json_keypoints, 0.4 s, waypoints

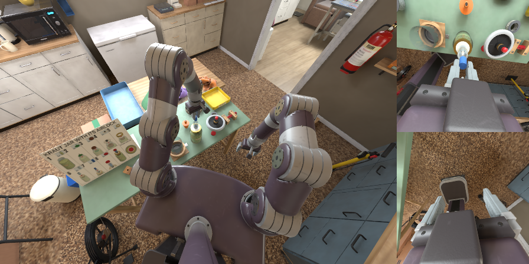R 395 -189 138, 1 0 -100, 1 -100 0, 94. L 463 164 300, 0 0 -100, 73 -68 0, 19. Base. Camera 9 18 934, 48 14 -87, 27 -96 0
{"right": {"points": [394.3, -188.9, 258.3, 394.5, -131.8, 138.3, 395.6, -245.8, 138.2]}, "left": {"points": [462.5, 164.2, 419.6, 476.9, 150.7, 299.7, 448.7, 177.2, 299.5]}, "base": [0.0, 0.0, 0.000]}

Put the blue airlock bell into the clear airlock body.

{"right": {"points": [393.9, -188.8, 258.5, 394.3, -131.9, 138.5, 395.4, -245.9, 138.6]}, "left": {"points": [463.2, 163.5, 417.5, 471.1, 156.1, 297.6, 456.5, 169.8, 297.4]}}
